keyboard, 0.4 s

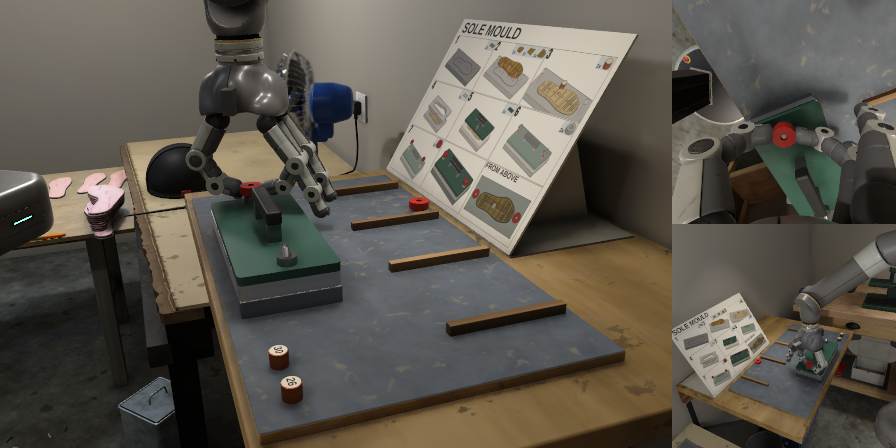R -122 263 789, 0 100 0, 99 0 -15, 21, tips 0 -23 157, 30 100 175, 0 21 158, -30 100 175. Base. Camera 332, -1 36 93, 100 3 0

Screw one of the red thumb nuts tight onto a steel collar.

> z4 thumb 0 -25 13 middle 0 33 20
